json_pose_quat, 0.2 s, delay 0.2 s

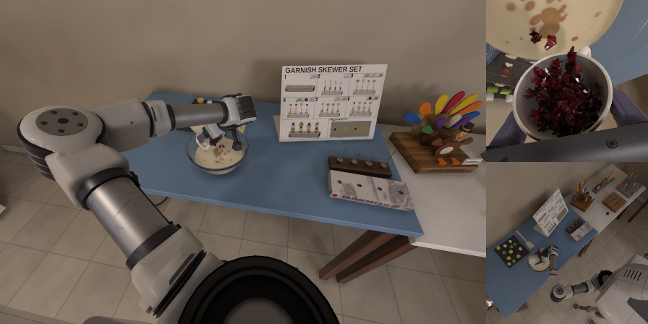R 765 229 140, 35 61 -71, -87 50 0, 80. Base. Head 10 49. Camera 247 14 607, 64 12 -76, 18 -98 0
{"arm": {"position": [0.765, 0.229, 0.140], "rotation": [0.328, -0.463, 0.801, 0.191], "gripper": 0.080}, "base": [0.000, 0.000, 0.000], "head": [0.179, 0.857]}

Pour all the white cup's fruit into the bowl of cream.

{"arm": {"position": [0.761, 0.222, 0.143], "rotation": [0.378, -0.451, 0.778, 0.220], "gripper": 0.074}}
